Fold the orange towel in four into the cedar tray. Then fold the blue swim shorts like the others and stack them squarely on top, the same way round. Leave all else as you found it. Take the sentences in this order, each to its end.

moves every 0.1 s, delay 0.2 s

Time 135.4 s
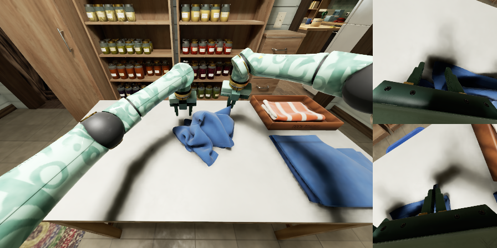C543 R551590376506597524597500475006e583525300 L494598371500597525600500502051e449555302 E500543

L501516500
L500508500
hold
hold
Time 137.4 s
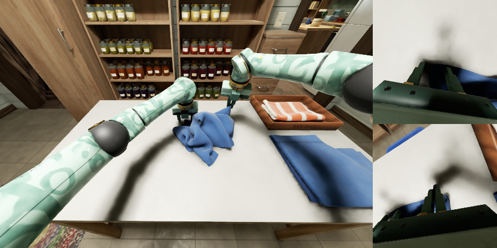C543 R551590376506597524597500475006e583525300 L496609371500597526600500497051e451561300 E500543

L500502499
L500502499500500500500
R500499500
hold
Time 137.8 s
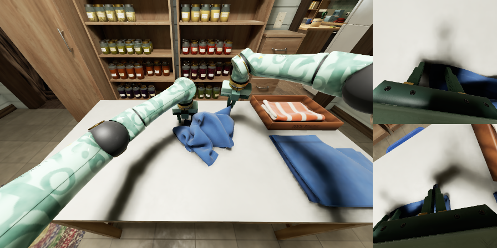C543 R551590376506597524597500475006e583525300 L496609371501597526600500497051e451561300 E500543

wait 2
L500502499500500500492
hold
L501502499499500501486
L501502500
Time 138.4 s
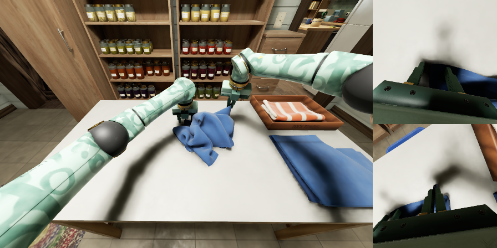C543 R551589376506597524597500475006e583525300 L496609371501596526600499497050e450561300 E500543

L501502500500500501490
L501502499500500500490
L500503499500500500494
hold
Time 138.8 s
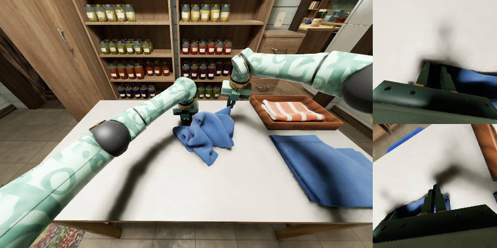C543 R551589376506597524597500475006e583525300 L496609371501597526600500497026e452561300 E500543

L500503500500500501492
L501503500
L501503500500500501494
hold
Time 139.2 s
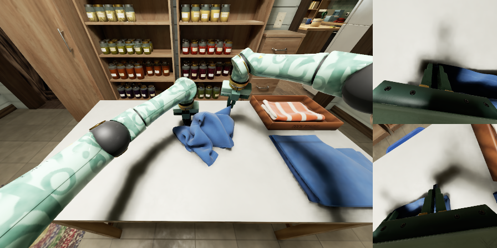C543 R551589376506597524597500475006e583525300 L497609371502597526600499497014e452561300 E500543

L501502499
hold
L501503499
hold
hold
